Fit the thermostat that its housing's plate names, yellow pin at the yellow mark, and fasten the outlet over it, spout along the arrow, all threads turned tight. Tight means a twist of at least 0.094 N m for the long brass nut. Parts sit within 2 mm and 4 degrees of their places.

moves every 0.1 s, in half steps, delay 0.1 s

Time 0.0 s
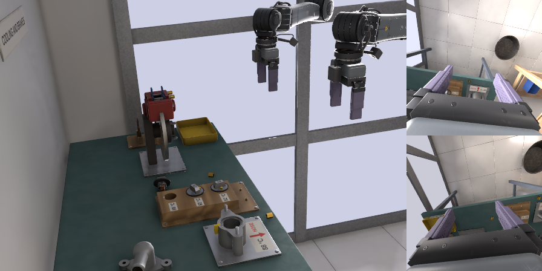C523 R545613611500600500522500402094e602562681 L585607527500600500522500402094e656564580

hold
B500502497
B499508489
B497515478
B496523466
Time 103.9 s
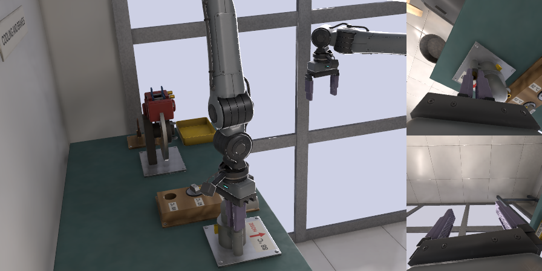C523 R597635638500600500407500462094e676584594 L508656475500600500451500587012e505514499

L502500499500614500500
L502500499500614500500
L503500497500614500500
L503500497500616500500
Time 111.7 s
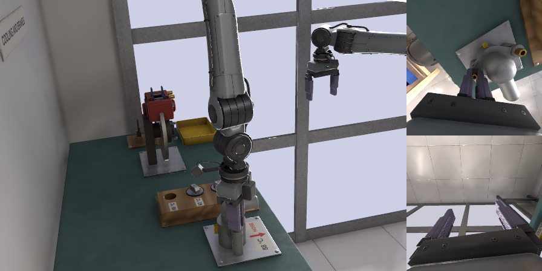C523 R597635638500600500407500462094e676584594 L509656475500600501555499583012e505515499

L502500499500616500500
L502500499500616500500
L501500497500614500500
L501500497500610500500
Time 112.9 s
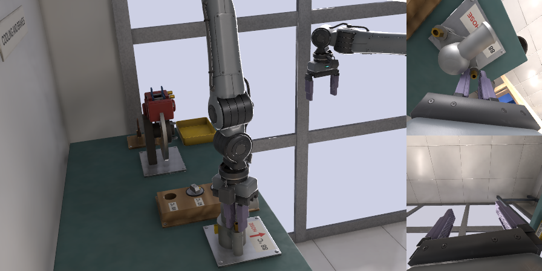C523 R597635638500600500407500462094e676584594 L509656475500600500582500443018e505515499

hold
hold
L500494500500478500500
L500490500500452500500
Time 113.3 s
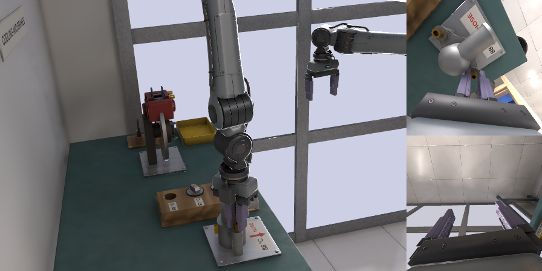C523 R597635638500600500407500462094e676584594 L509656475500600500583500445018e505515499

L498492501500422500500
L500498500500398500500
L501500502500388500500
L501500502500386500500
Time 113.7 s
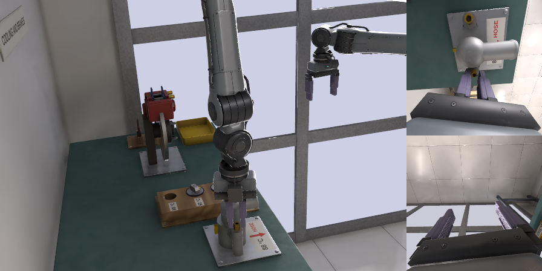C523 R597635638500600500407500462094e676584594 L509655475500600500600500506018e505513499

L500500500500386500500
L499500498500386500500
L500500500500384500500
L499500503500384500500
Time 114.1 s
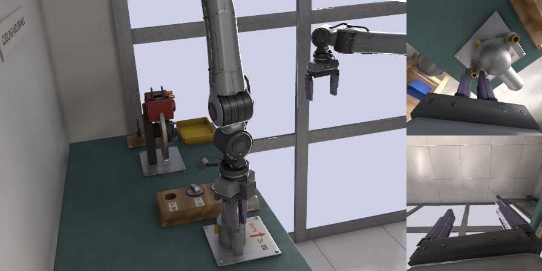C523 R597635638500600500407500462094e676584594 L509655475500600500559499581018e505513499

L500500500500386500500
L499500498500386500500
L500500500500386500500
L500500500500386500500
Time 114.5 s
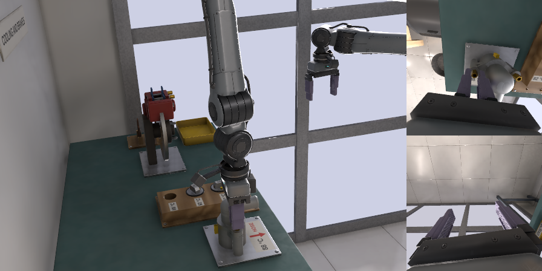C523 R597635638500600500407500462094e676584594 L509655475500600501475499597018e505513499

L500500500500386500500
L500500500500386500500
L500500500500384500500
L500500500499384498500
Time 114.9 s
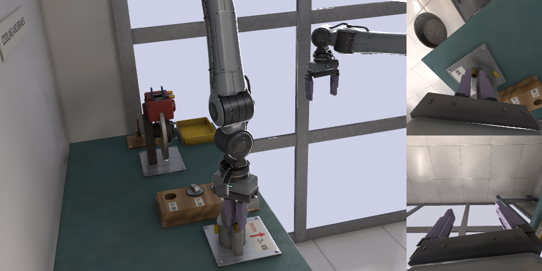C523 R597635638500600500407500462094e676584594 L509655475499600500410499543018e505513499

L500500500499386498500
L500500500500386500500
L502500499500386500500
L502500499500386500500
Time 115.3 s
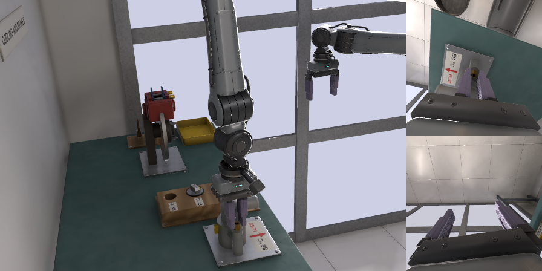C523 R597635638500600500407500462094e676584594 L509655475500600500409500458018e505513499

L500500500500386500500
L500502500500390500500
L500506500500412500500
L500510500500438500489
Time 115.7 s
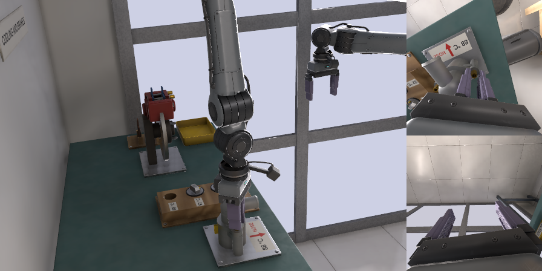C523 R597635638500600500407500462094e676584594 L509655475500600500471500404018e505513499

L500508500500468500500
hold
hold
L498498501500500500500
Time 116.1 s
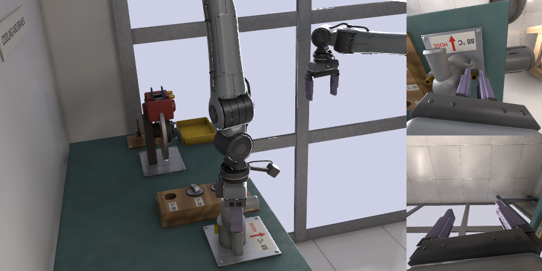C523 R597635638500600500407500462094e676584594 L509656475500600500491500400014e506514498

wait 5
L497498499
hold
hold
L497498499500522500500
L497498499500548500500
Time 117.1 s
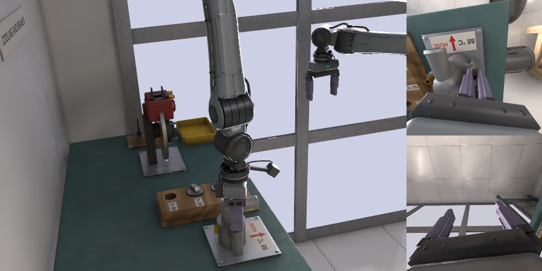C523 R597635638500600500407500462094e676584594 L509656475500600500489500401012e505514498

L497498499500578500500
L497498499500602500500
L497498499500612500500
L497498499500614500500
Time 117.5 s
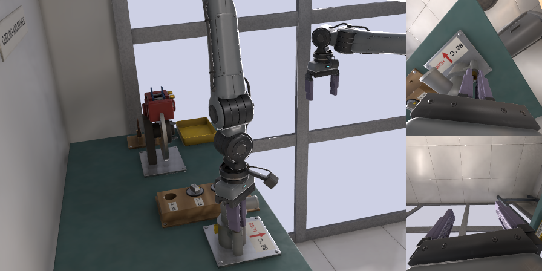C523 R597635638500600500407500462094e676584594 L509656475500600500431500427012e505514498

L498498501500616500500
L498498501500616500500
L498498501500614500500
L500498500500614500500
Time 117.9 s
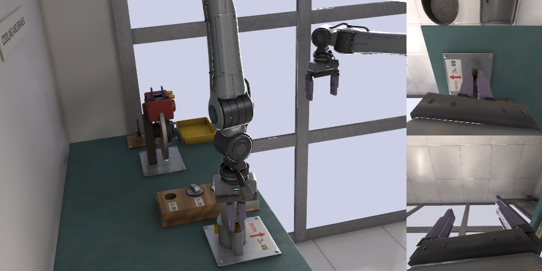C523 R597635638500600500407500462094e676584594 L509656475500600500400500507012e505515498

L500498500500616500500
L500498500500614500500
L500498500500614500500
L500498500500614500500
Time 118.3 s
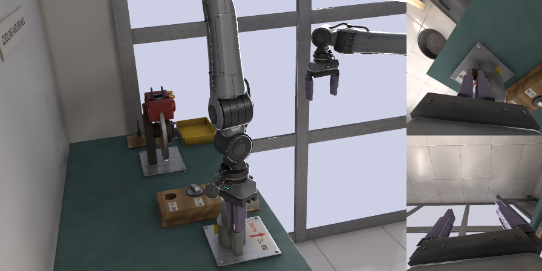C523 R597635638500600500407500462094e676584594 L509656475500600500442500581012e505515499

L500498500500616500500
L502498499500616500500
L502498499500614500500
L502498499500614500500
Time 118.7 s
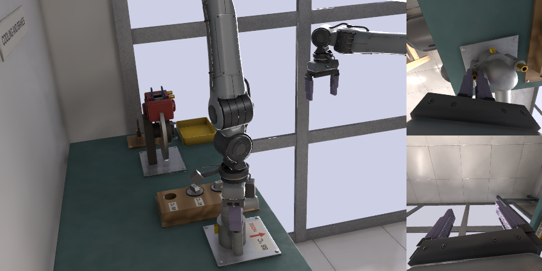C523 R597635638500600500407500462094e676584594 L509656475500600500526500597012e505515499

L501498497500614500500
L501498497500614500500
L501498497500616500500
L501498497500616500500
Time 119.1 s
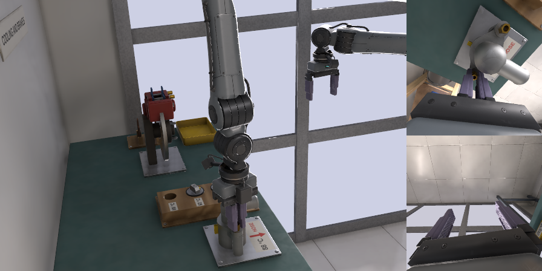C523 R597635638500600500407500462094e676584594 L509656475500600500591500542012e505515499

L501498497499614498500
L501498497499610498500
L498498496500588500500
L498498496500560500510
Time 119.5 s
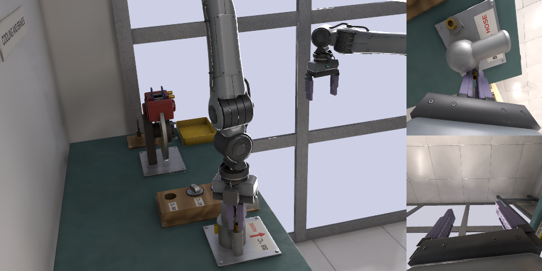C523 R597635638500600500407500462094e676584594 L509656475500600500592500460012e505515499

L498496496500532500506
hold
hold
hold
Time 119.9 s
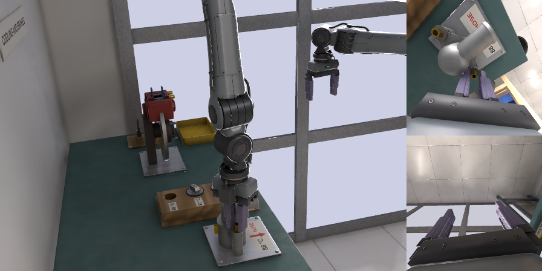C523 R597635638500600500407500462094e676584594 L509656475500600500582500442022e505515499

hold
hold
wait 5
L503502501
hold
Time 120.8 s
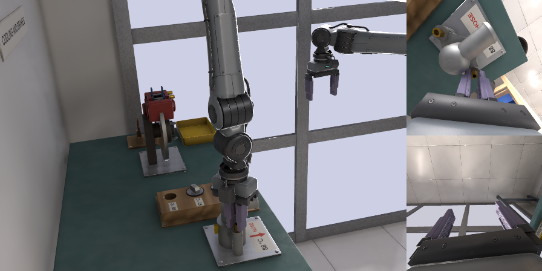C523 R597635638500600500407500462094e676584594 L509656475500600500582500443018e505515499

hold
hold
L498494501500478500500
L500490500500452500500
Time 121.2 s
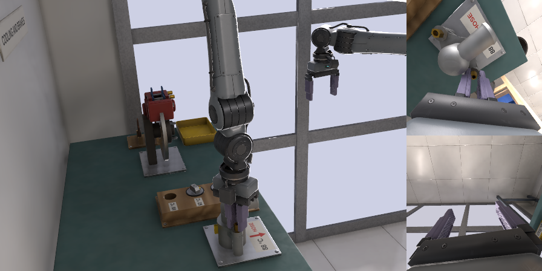C523 R597635638500600500407500462094e676584594 L509656475500600500583500445018e505515499

L499492498500424500500
L500498500500398500500
L500500500500388500500
L500500500500386500500
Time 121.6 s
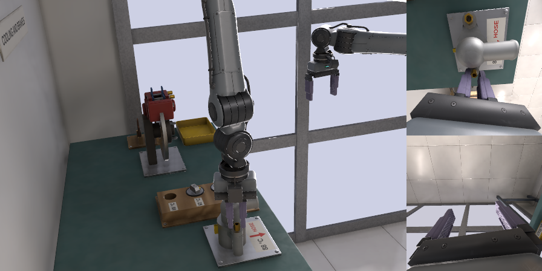C523 R597635638500600500407500462094e676584594 L509655475500600500600500506018e505514499

L500500500500386500500
L500500500500384500500
L500500500500384500500
L500500500500386500500
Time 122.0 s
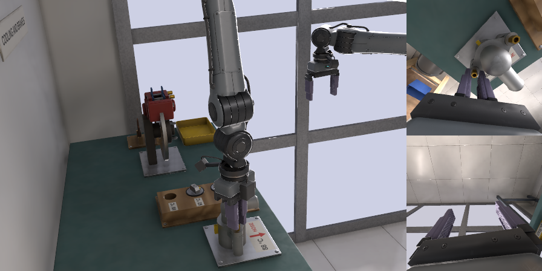C523 R597635638500600500407500462094e676584594 L509655475500600500559500581018e505513499

L500500500500386500500
L500500500500384500500
L500500500500384500500
L500500500500386500500
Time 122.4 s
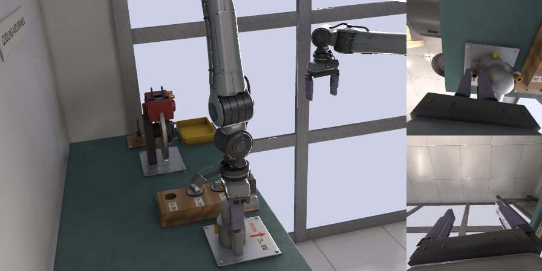C523 R597635638500600500407500462094e676584594 L509655475500600500475500597018e505513499

L500500500500386500500
L500500500500386500500
L500500500500386500500
L502500499500386500500
